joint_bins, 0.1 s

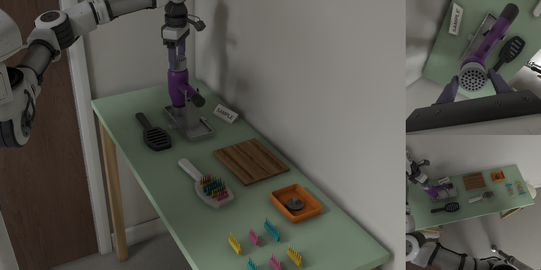R joints -44 102 85 67 81 100 38, 853 99 194, 0 0 -100, -89 -45 0, 67. Torso joints 573. Base. Camera -103 -955 829, 60 59 -54, 70 -71 0

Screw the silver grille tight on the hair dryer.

128 129 130 128 126 127 87 155 128 128 128 128
